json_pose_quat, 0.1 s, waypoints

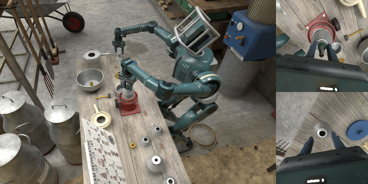R 440 -596 790, 0 0 -100, -78 62 0, 60. L 487 2 921, 1 0 -100, 70 -71 1, 35. Base. Camera 654 885 1854, -18 -65 -74, -97 25 1
{"right": {"position": [0.440, -0.596, 0.790], "rotation": [0.001, -0.434, 0.901, -0.001], "gripper": 0.060}, "left": {"position": [0.487, 0.002, 0.921], "rotation": [0.003, 0.925, 0.381, 0.003], "gripper": 0.035}, "base": [0.000, 0.000, 0.000]}

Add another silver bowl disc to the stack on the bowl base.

{"left": {"position": [0.487, 0.002, 0.910], "rotation": [0.003, 0.925, 0.380, 0.003], "gripper": 0.023}, "base": [-0.001, 0.000, 0.000]}
